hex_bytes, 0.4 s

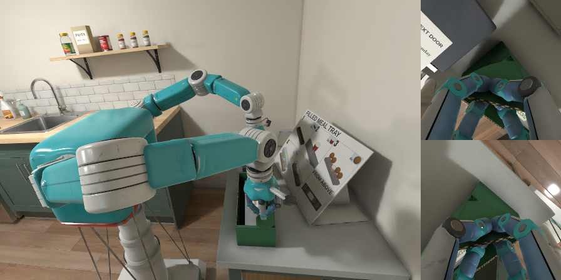R 99 427 426, 9 100 4, -97 8 22, 0, tips 0 -7 122, 8 0 123, 0 6 122, -7 0 123. L 147 428 741, 6 99 -8, 100 -7 -6, 0, tips 0 7 121, 9 0 123, 0 -6 121, -7 0 122. Base. Camera 584, -4 42 91, 99 11 0

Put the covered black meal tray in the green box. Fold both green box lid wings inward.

726898810890848D88FFF80080080080080080080080080080080080072C76481475186227FFFF8007E47D97E58007CC8008197CD81A8007CC800800800
